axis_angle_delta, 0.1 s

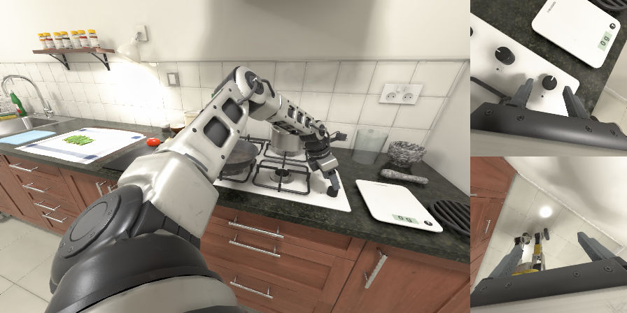R 388 -308 285, 0 0 -100, 0 -100 0, 110. L 613 393 66, 45 -21 -87, -42 -91 0, 59. Camera 81 82 424, 40 79 -46, 89 -45 0

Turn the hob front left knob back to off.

right position: 0.0 0.0 0.0
left position: 0.7 -0.7 -2.9; rotation: 0.13 -0.97 -0.22 0.2
